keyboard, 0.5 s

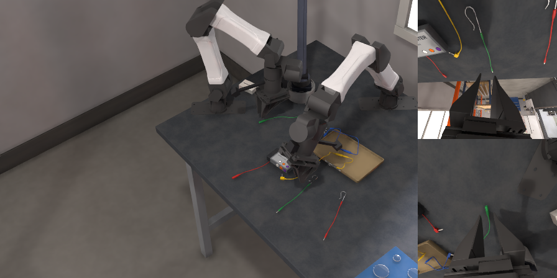R 66 1298 1415, -2 100 -2, -42 1 91, 26. L 164 1265 1086, -43 86 -27, 35 -11 -93, 26. Camera 1343, -6 70 71, 100 9 0

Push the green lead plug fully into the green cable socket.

R> x1 L> a60 f13 s55 q20 j11
